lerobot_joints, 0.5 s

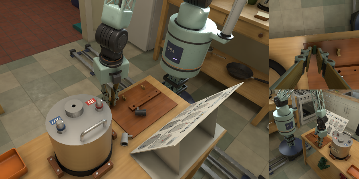R joints -8 46 116 -6 19 117, 710 89 42, -1 -3 -100, -97 23 0, 17. Torso joints 148. Camera 1094 581 720, -54 -49 -69, -73 68 9
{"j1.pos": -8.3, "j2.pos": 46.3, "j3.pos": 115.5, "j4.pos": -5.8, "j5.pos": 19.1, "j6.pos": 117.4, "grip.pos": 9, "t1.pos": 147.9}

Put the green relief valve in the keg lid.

{"j1.pos": -1.5, "j2.pos": 39.8, "j3.pos": 112.8, "j4.pos": 21.1, "j5.pos": 32.9, "j6.pos": 94.2, "grip.pos": 0, "t1.pos": 148.1}
